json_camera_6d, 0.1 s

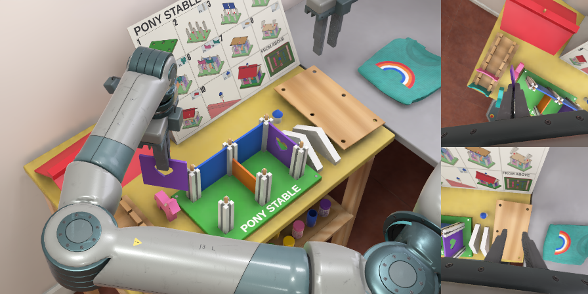R 259 -253 1485, 1 63 78, 79 -48 38, 37. L -116 31 1223, 0 63 78, 20 -76 61, 4. Base. Camera 1908, 0 -63 -78
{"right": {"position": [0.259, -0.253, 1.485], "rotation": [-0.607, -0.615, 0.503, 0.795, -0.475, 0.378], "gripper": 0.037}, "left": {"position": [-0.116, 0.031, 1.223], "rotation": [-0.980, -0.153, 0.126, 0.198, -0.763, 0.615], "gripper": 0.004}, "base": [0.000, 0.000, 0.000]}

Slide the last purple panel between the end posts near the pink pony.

{"right": {"position": [0.259, -0.253, 1.485], "rotation": [-0.607, -0.615, 0.503, 0.795, -0.475, 0.379], "gripper": 0.037}, "left": {"position": [-0.083, 0.018, 1.214], "rotation": [-0.907, -0.326, 0.267, 0.421, -0.707, 0.568], "gripper": 0.000}, "base": [0.000, 0.000, 0.000]}
